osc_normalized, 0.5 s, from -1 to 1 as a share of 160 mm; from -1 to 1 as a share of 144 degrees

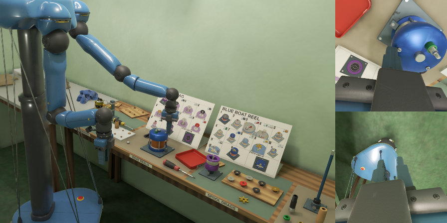R 318 -378 129, 0 0 -100, -35 -94 0, 24. L 639 -30 132, 0 0 -100, -96 26 0, 0. Base. Camera 491 -1579 862, 8 93 -36, 100 -5 8

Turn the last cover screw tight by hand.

[0.000, 0.000, 0.000, 0.000, 0.000, 0.000, 0.49, -0.036, -0.140, 0.002, 0.000, 0.000, 0.000, 1.00, 0.003, 0.001, 0.000]
